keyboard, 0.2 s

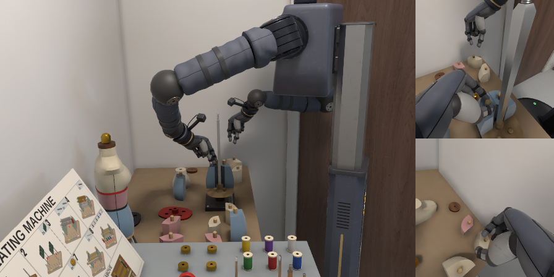R 90 508 1645, -18 98 -10, -43 2 90, 11, tips 15 28 124, 15 65 125, 6 44 74, -10 40 66, -22 39 59. L 7 517 1417, 54 84 -11, -21 1 -98, 1, tips 15 -36 124, 16 -58 126, 7 -45 63, -10 -43 56, -22 -42 51. Base. Camera 680, -1 29 96, 100 3 0

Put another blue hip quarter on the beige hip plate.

R> x1 L> z2 thumb 0 4 1 index 0 -5 1
